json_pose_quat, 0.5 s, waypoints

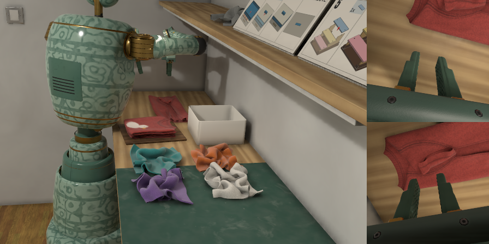R 538 -121 173, 1 0 -100, -76 -65 0, 27. L 481 29 172, 17 -20 -97, -76 -65 0, 25. Base. Camera -1367 -1189 693, 84 42 -35, 47 -88 5
{"right": {"position": [0.538, -0.121, 0.173], "rotation": [0.002, -0.907, 0.420, -0.002], "gripper": 0.027}, "left": {"position": [0.481, 0.029, 0.172], "rotation": [0.055, 0.901, -0.415, 0.117], "gripper": 0.025}, "base": [0.000, 0.000, 0.000]}

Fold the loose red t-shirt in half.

{"right": {"position": [0.584, -0.115, 0.142]}, "left": {"position": [0.510, 0.027, 0.140], "rotation": [0.059, 0.897, -0.419, 0.128]}}
